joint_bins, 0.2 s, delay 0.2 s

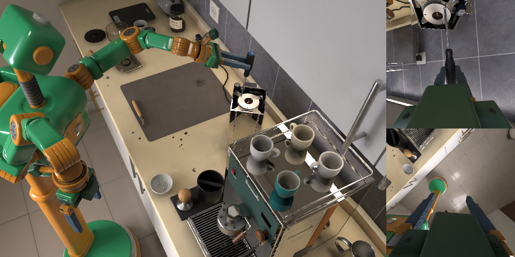R joints 153 -8 135 55 -154 -109 -31, 346 -251 430, 0 0 -100, 0 -100 0, 80. L joints 112 62 -94 82 -132 58 53, 568 403 402, 85 38 -37, -41 91 -1, 24. Torso joints 936. Camera 716 -569 1262, -20 59 -78, 95 32 0

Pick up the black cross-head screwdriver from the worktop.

132 127 131 134 133 133 124 140 132 126 130 126 132 133 123 0 128
